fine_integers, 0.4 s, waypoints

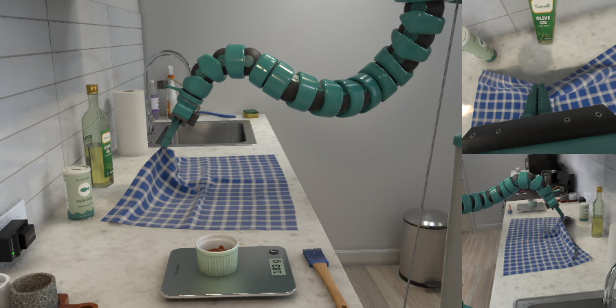R 596 -662 1049, 37 -36 -86, -70 -71 -1, 2. Camera 1352 333 1327, -69 -68 -25, -70 72 -2
59629,-66178,104887,26335,-10865,7379,193

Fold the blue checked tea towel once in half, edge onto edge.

55503,-62005,107603,25992,-10724,7807,0
